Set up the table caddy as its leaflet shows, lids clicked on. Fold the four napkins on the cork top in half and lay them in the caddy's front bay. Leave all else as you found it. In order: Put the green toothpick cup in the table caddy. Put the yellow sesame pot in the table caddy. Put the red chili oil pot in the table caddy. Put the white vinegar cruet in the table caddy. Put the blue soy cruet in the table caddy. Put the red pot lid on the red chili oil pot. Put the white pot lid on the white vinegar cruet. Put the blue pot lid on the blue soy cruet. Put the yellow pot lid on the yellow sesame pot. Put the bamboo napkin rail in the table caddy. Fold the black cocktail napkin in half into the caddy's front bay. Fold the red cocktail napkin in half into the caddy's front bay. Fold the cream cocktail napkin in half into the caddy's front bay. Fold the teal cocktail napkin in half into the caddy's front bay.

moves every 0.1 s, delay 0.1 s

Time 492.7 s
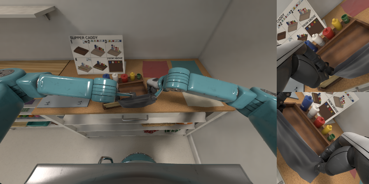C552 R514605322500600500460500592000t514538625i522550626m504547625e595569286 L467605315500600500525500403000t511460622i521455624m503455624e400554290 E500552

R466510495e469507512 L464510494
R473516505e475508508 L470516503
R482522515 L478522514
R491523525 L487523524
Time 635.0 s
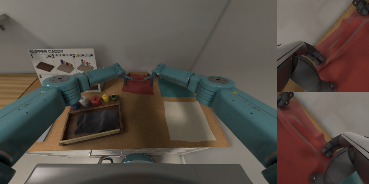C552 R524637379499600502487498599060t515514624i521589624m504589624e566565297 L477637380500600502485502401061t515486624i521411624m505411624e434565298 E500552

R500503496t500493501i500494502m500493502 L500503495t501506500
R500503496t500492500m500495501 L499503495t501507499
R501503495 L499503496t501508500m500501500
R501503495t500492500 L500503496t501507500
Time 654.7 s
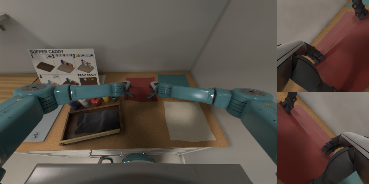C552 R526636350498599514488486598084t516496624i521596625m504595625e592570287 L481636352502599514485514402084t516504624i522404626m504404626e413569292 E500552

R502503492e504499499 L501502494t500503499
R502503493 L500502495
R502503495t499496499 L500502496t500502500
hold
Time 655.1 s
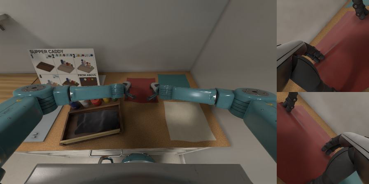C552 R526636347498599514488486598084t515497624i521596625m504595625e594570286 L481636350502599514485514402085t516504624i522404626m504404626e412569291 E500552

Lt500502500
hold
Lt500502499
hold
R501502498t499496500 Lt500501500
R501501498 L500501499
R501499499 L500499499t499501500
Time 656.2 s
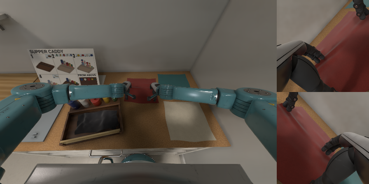C552 R526634347498599513488487598086t514495624i521596625m504595625e594569286 L481634350502599513485514402085t515504624i522404626m504404626e412568292 E500552

Rt501503501
hold
hold
R500495502499500500500t500506500i500493500m500494500 L500496502499500500500t500493500i500503499m500505499
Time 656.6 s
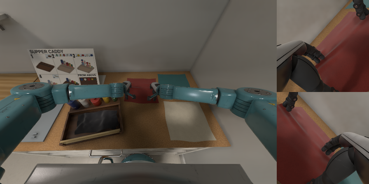C552 R527634347498599513488486598083t515498625i521596625m504595625e595569286 L481634350502599513485514402083t515502624i522404626m504404626e412568292 E500552

R500492504t500511500i500488500m500489500 L500492504t500488500i500509499m500511499
R501493508498500499500t500511500i500487500m500488500 L499493508498501500500t500487500i500510499m500512500
R502497511496501499500t500510500i500494500m500489500 L499496511497501501500t500489500i500512500m500511500
R501498514496501500500t500503500i500495500m500495500 L500498513496501501500t500491500i499506500m500502500
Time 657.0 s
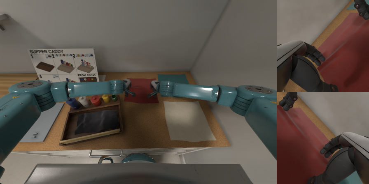C552 R527632349499599511488489599061t515508625i521583625m504584625e594567287 L481632352502599511484511402061t515491624i521414625m504415625e412566293 E500552

R501499514497501500500t500502500m500497500 L501500513496501500500t500499500i500502500m500501500
R502500514497501499500t500503500 L500500514497501500500t500497500i500503500m500502500
R502501514497501499500 L500500514497501500500t501486498i500511499m500507499
R501501514497501500500t500502500i500498500m500498500 L500501514497501501500t500499500i500501500m500501500
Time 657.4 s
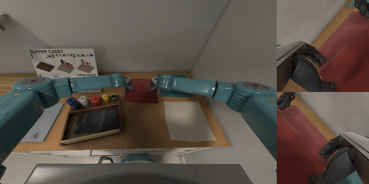C552 R528631356500600505489495599052t515513625i521580625m505580625e590565290 L481631358501600505482505402046t515482624i521422625m504420625e416564295 E500552

R501503514497501500500t500507499i500494499m500496499 L500503513497501501500t500503500i500499500m500500501
R501505512498501500500t500501500i500499500m500499500e490497505 L500505512498501500500m500499501
R501507510498501500500i500502500m500501500 L500507510498500500500
R500509507 L500509507
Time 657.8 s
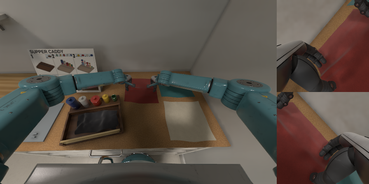C552 R528633360500600502491498600046t515516624i521577625m505578625e587565292 L481633363501600502481502402049t515485624i521421625m504420626e419563296 E500552

R500510505 L500510504
R500509502 L500509501
R500508500 L500507500
R500506500 L500505500
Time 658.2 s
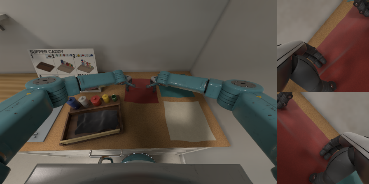C552 R528637362500600501491499600050t515515625i521580625m505579625e584566292 L481637364500600501482501402049t515485624i521421625m504421626e422565296 E500552

L500503500
R500504500 L500503500
hold
Lm500499500
Lt500501501
hold
Rm499501500
Rt501500499
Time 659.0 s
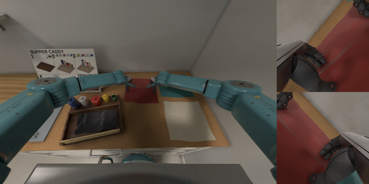C552 R528637363500600500491499600051t515514625i521580625m504579625e584566293 L481637365500600501482501402050t515485625i521421625m504420625e423566296 E500552

L500503500
R501502499 L500502500
R501500499t501501500 L500500500
R501498500m500500501 L500498500e498495501
R501497501 L500497501
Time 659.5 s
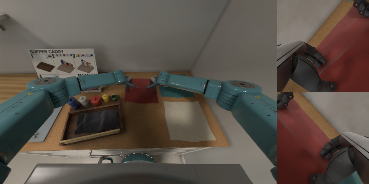C552 R528637362500600501491499600051t515514624i521580625m504580625e584566292 L481637364500600500482500402050t515486625i521421625m504420625e423566296 E500552

L500497501
Rt500500501
Lt500500499
hold
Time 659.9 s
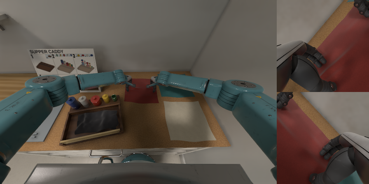C552 R528637362500600501491499600050t515514625i521580625m504580626e584566292 L481636365500600501482501402050t515486624i521421625m504420625e422564297 E500552

Rt500502500i500498501m500498500 Lt500498500i500501500m500502500
R500499503t500504499i500498500m500498499 L500500503t500495500i500503500
R499498506t500502499 L500499506t500498500i500501500
R499500507m500499500 L500500508t500495500i500503500m500502500
R500502506t500499500 L500502507t500501500i500499500m500501500
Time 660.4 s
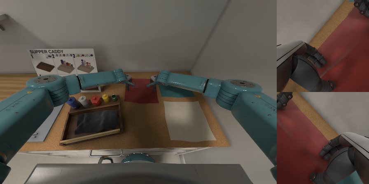C552 R528636364500600501491499600045t516517624i521578625m504578625e583566293 L481636366500600501482501402046t515483624i521423625m504422625e423564297 E500552

R500504503 L499504504
R500505501 L500505502i500499500
R500504500
L500503500
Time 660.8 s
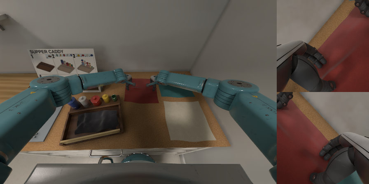C552 R528637365500600501491499600046t515516624i521578625m504577625e582567293 L481637368500600501482501402046t515484624i521423625m504423625e425565297 E500552

R500503500 L500503500
hold
Rt500500501m501501500 Lm500499500
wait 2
Rt500505500i500496500m500495500 Lt501495500i500504500m500505500
hold
Rt500505500i500496500 Li500504500
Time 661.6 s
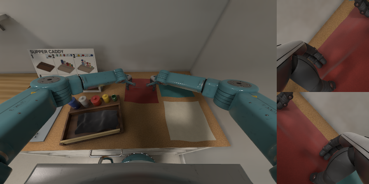C552 R528637365500600501491499600044t515517625i521576625m505575625e582567293 L481637368500600501482501402044t514483624i521425625m504424625e425565297 E500552

Rt500505500i500496500m500495500 Lt501495500i500504500m500505500
Rt501505500i500496500m500495500 Li500504500m500505500
Rt501506499i500496500m500495500 Lt501495500i500504500m500505500
Rt501507499i500496500m500495500 Lt501494500i500504500m500505500
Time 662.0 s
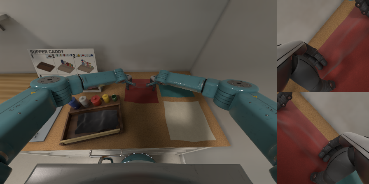C552 R528637365500600500491500600037t514518625i521571625m504569625e582566294 L481637368500600501482501402038t514482625i521430625m504430625e425565297 E500552

R501504501t501502499i500496500m500495500 Li500504500m500505500
Ri500496500m500495500 Lt501493500i500504500m500505500
Ri500496500m500495500 Lt501498500i500504501m500505500
Ri500496500m500495500 Li500504501m500505500
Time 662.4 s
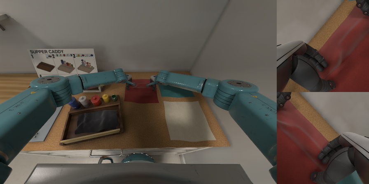C552 R528637366500600501491499600032t515519624i521566625m505565625e582567293 L481637368500600500482500402033t514482625i521434625m504435625e425565297 E500552

Ri500496501m499500500 Li500505500m500505500
Ri500496500 Li500507500m500506500
Ri500495500 Li500507500m500506500
Ri500493500 Li500506499m500506499
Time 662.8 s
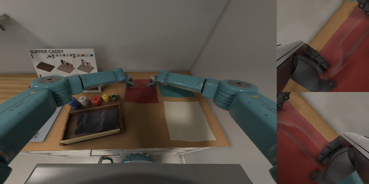C552 R528637366500600501491499600028t515520624i521563626m504564625e582567293 L482637368501600501482501402027t514481625i521438626m504441626e425565297 E500552

Li500502499m500506500
Rt500508500i500493498m501497499 Lm500505500
Rt501522495i499485493m501491497 Lm500505500
Rt503534489i499477489m501487495 Lt501496499i500503499m500501499
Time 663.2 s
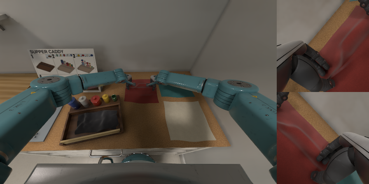C552 R528637366499600502491498600026t515522624i521560627m504564625e582567293 L482637368501600501482501402020t515479625i521440626m504448626e425565297 E500552

Rt504533487i499479490m500488495 Lt502483496i499512496m501504497
Rt503524490m500492497 Lt503470491i498520492m501508495
Rt504524489i501484493m500495499 Lt504465487i498524489m501511495
Rt504526489i500483492m500494499
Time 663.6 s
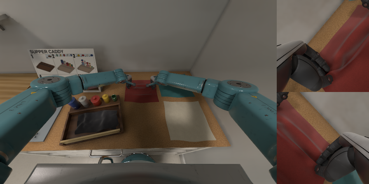C552 R528638365500600501491499600000t515536622i520549622m504552621e582567293 L481638368500600501482501402000t516465621i520450623m505453623e425565297 E500552

Rt503527488i499481491m500493498 Lt503475489i500517492m501508496
Rt503528488i499480491m501492498 Lt502474488i498519491m501508496
Rt504529486i498479490m501492497 Lt502473488i498520491m501508496
Rt504531486i498478490m501491497 Lt503471487i498521490
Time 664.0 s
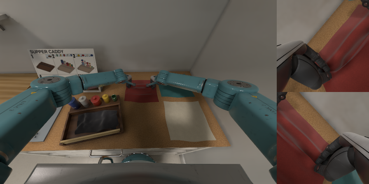C552 R528637365499600501491499600000t516535623i520548624m504550623e582567293 L482638368501600501482501402000t517464622i521450623m504457622e425565297 E500552

Rm500491496 Li497521490
Rt503533485i497478489m500491496 Lt502470486i497522489m501508495
Rt504535484i497478488m500491496 Lt502469485
Rt504536484m501491496 Li497522488
